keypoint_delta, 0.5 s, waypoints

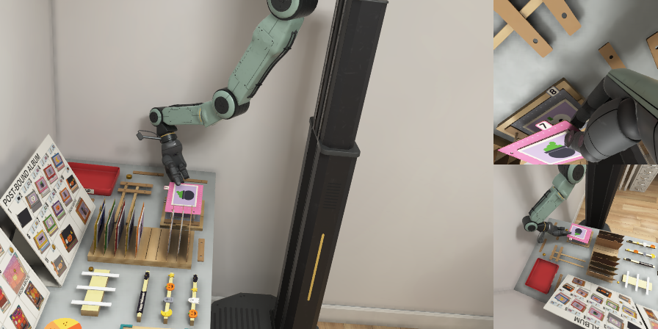R -124 990 1720, 37 26 -89, 19 92 35, 0, tips 19 48 148, 23 64 150, 8 54 76, -13 52 67. Base. Camera 1071, 6 46 89, 99 -12 0

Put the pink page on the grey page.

R499504498t509528487i505471486m500499500r500500500 B500500500
